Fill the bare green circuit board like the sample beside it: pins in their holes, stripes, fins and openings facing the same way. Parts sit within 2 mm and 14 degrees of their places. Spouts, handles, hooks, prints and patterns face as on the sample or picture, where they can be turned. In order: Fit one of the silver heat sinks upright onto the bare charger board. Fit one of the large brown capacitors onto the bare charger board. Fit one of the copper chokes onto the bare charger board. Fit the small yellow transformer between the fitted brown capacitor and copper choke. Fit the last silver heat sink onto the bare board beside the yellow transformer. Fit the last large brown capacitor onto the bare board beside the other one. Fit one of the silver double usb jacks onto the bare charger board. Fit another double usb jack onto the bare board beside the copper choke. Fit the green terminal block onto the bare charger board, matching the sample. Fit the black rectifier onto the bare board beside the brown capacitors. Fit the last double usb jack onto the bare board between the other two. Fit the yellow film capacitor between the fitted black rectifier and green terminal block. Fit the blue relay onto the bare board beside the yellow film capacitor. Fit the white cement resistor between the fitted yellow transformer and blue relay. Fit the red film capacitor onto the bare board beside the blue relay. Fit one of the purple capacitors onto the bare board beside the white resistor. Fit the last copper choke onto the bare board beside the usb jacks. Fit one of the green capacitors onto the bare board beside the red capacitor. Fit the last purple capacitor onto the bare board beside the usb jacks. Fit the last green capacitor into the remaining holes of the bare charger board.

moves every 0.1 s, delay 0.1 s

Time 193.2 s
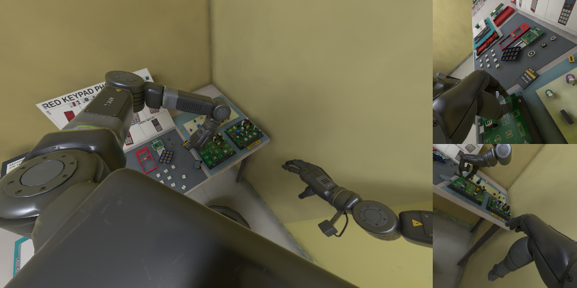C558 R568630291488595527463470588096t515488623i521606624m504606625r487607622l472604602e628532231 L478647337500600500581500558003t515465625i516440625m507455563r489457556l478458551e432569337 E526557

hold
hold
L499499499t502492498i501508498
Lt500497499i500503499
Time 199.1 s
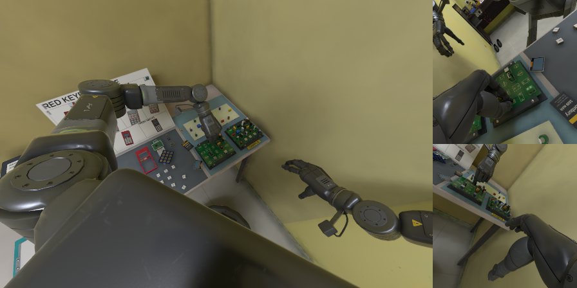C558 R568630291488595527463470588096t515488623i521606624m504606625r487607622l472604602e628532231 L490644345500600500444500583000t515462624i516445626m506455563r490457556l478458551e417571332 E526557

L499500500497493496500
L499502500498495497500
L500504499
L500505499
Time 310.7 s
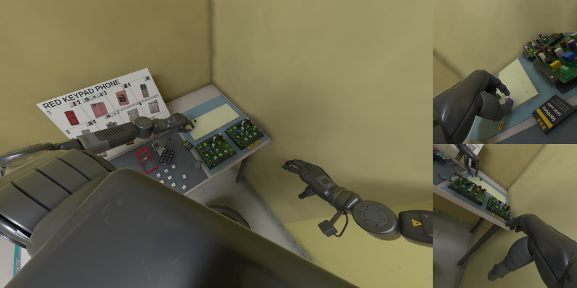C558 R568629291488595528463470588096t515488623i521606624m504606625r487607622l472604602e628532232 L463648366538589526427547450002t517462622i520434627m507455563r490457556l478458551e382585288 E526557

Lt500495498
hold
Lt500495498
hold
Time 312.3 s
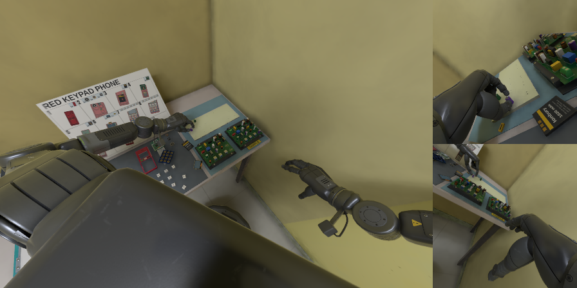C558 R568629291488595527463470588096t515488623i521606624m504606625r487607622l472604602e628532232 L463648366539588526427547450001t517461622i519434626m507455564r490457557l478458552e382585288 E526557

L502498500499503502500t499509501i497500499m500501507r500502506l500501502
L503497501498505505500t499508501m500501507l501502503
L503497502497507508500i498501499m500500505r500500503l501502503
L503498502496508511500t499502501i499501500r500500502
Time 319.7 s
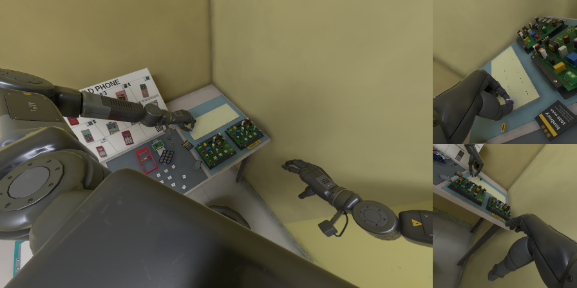C558 R568629291488595527463470588096t515488623i521606624m504606625r487607622l472604602e628532232 L464647367516598511422520441002t516467625i516445625m507455562r490457556l478458551e390553315 E526557

L507496503498500502500
L506496503499500502500
L506496503i502512496
hold
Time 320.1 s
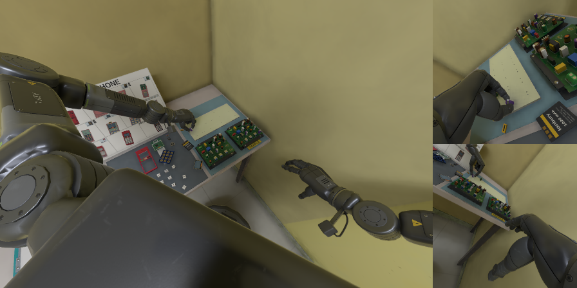C558 R568629291488595527463470588096t515488623i521606624m504606625r487607622l472604602e628532232 L465647367512599508421514441002t516468625i516446625m507455562r490457556l478458551e394548319 E526557

L505496502500499500500
hold
hold
L505499499500503500500t503482494i502510496
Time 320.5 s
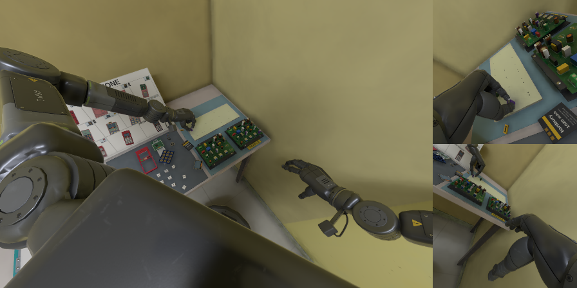C558 R568629290488595527463470588096t515488623i521606624m504606625r487607622l472604602e628532231 L465647368511599508421513440002t520467625i516446625m507455562r490457556l478458551e395547320 E526557

L504499498501506500500t500494499i500504499
L504500498t499501500i500499500
L503501498t500502500
Lt500502500i500499500
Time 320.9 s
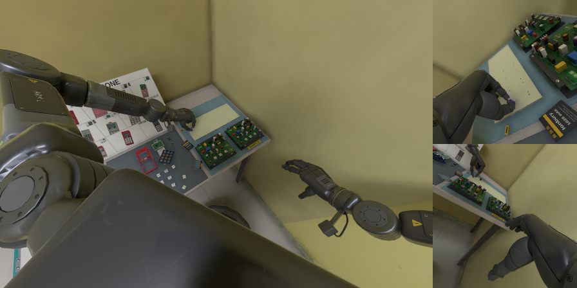C558 R568629291488595527463470588096t515488623i521606624m504606625r487607622l472604602e628532232 L465647368511599508418514444004t519468625i516444626m507455562r490457556l478458551e395548320 E526557

L501500498t501502500i500498500
L499500498500501499500t500503500i499496500
L499500497501501498500
L501501494502500495500t498499500i499496500m500500502r500501502l500501501
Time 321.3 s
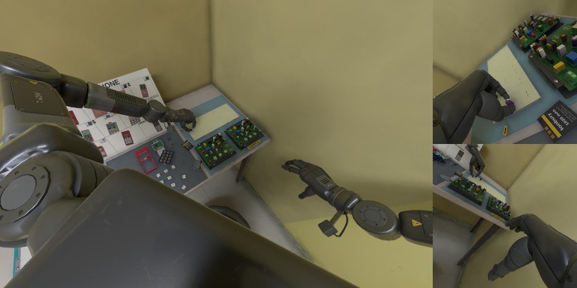C558 R568629290488595527463470588096t515488623i521606624m504606625r487607622l472604602e628532232 L465648367512599508418515445009t519472625i516441626m507455562r490457556l478458551e393550318 E526557

L498500495503500494500t497497499m500501507r500502506l501502505
L495499497504500495500t497497499i500498500m500501505r500501505l501502504
L498498498504500495500m499501507l501502504
L498499499503500496500m499500505r500500502l501501503
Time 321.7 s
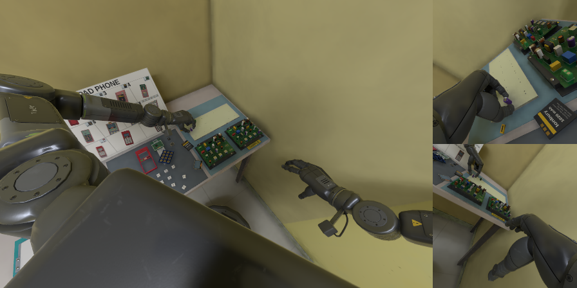C558 R568629291488595527463470588096t515488623i521606624m504606625r487607622l472604602e628532232 L464648366519597512419522446008t517470625i515438626m507456568r490459561l478460555e388557313 E526557

L497499500503500497500m500501503r500500502
L500498499502500497500m500500502r500500502l500500502
L499499498502500496500r500500502
L498499499503500496500
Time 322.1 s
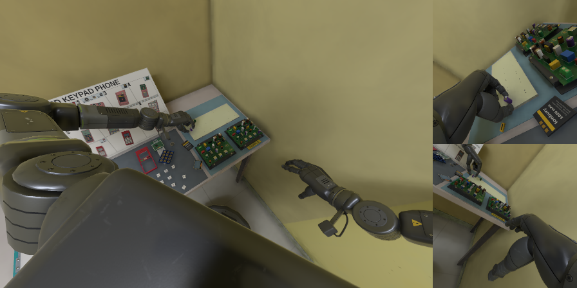C558 R568629291488595527463470588096t515488623i521606624m504606625r487607622l472604602e628532232 L463648366524596516420529447007t516469624i516437626m506457572r490459563l479461558e384563307 E526557

L498500499503500495500t499500500l500500501
L498500499504500494500r500501501
L497500498504499494500
L497501498504499494500
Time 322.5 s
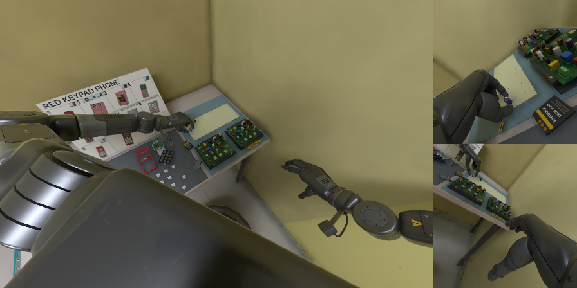C558 R568629291488595527463470588096t515488623i521606624m504606625r487607622l472604602e628532232 L463648365532592521423538449008t515469624i515436626m506457573r490459565l478461559e381572298 E526557

L498501498505500493500
L496501498505500493500i500503499
L495501498504499495500i500504499e501522479
L497501499503499497500e502517485
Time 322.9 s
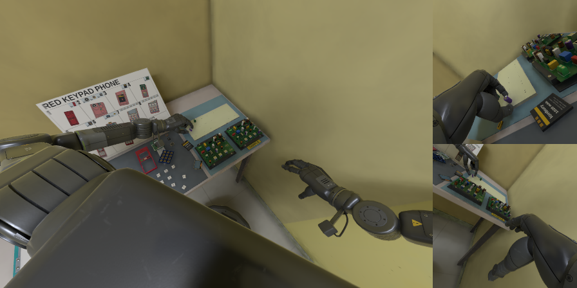C558 R568629291488595527463470588096t515488623i521606624m504606625r487607622l472604602e628532232 L462649365541587527428549451009t515469624i515433626m506457573r490460565l478461559e381583288 E526557

Li500507498
L499500500i500509498
hold
Li501510497
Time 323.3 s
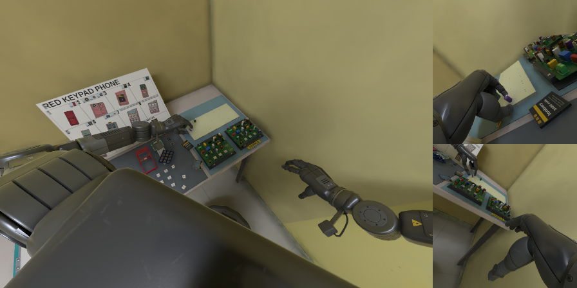C558 R568629291488595527463470588096t515488623i521606624m504606625r487607622l472604602e628532232 L461649365542586529429551452010t515469624i515433626m506457573r490460565l478461559e381585287 E526557

Li501511497
hold
Li501512497
hold
Li502513497
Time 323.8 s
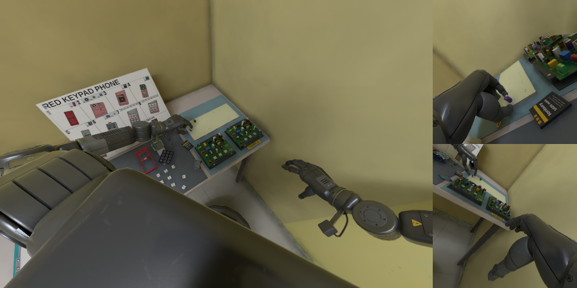C558 R568629291488595527463470588096t515488623i521606624m504606625r487607622l472604602e628532232 L461649365542586529429551452009t515469624i515434626m506457573r490460565l478461559e381585287 E526557

Li502513496
Li502514496
hold
L498500499i502514496
Li502515496
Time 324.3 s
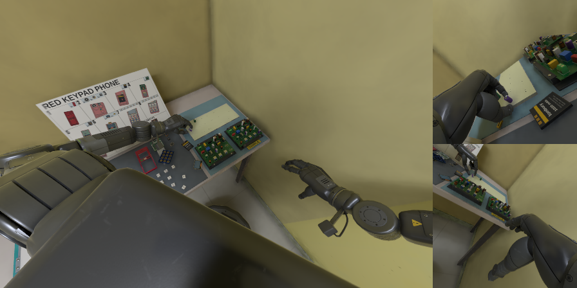C558 R568630291488595527463470588096t515488623i521606624m504606625r487607622l472604602e627532232 L461649365543586529429552452009t515469624i515435626m506457573r490460565l478461559e381585287 E526557

hold
hold
Li502516495
hold
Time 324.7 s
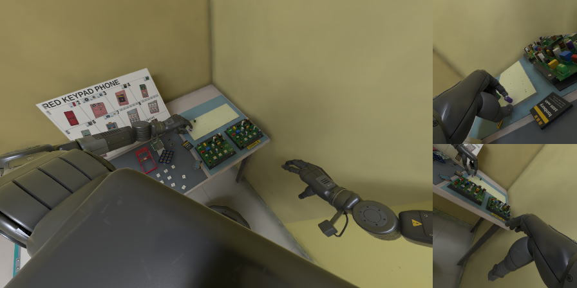C558 R568630291488595527463470588096t515488623i521606624m504606625r487607622l472604602e627532232 L461648365543586529429552452008t515469624i515436626m506457573r490460565l478461559e381585286 E526557

hold
Li502516495
Li502517494
Li503517494
hold
Li503517494
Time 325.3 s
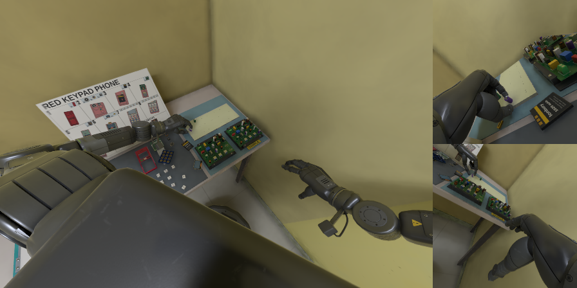C558 R568630291488595527463470588096t515488623i521606624m504606625r487607622l472604602e627532232 L461648365543586529429552452008t515469624i515437625m506457573r490460565l478461559e381585286 E526557

hold
hold
Li502517494
hold
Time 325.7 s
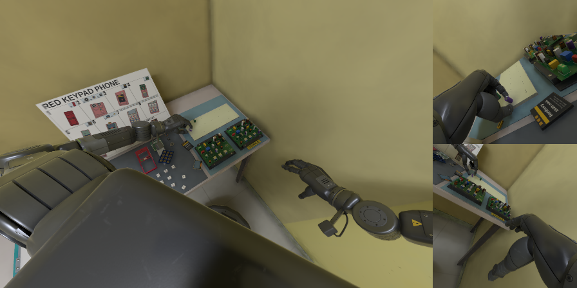C558 R568630291488595527463470588096t515488623i521606624m504606625r487607622l472604602e627532232 L461648365543586529429552452008t515469624i515437625m506457573r490460565l478461559e381585287 E526557

hold
hold
Li503518494
hold
hold
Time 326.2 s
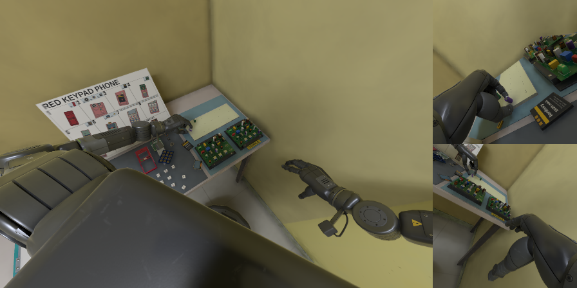C558 R568630291488595527463470588096t515488623i521606624m504606625r487607622l472604602e627532232 L461648365543586529429552452008t515469624i515437625m506457573r490460565l478461559e381585286 E526557

hold
hold
hold
hold
